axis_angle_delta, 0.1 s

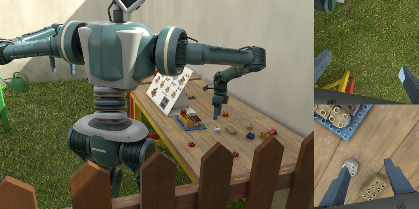R 425 -353 76, 0 1 -100, 100 -8 0, 56. L 199 432 283, 0 0 -100, -1 100 0, 110. Base. Camera -900 -515 653, 87 33 -37, 36 -93 2

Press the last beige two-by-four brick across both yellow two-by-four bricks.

right position: -0.4 -3.0 -0.8; rotation: 0.00 0.00 -1.00 20.5
left position: 0.0 0.0 0.0
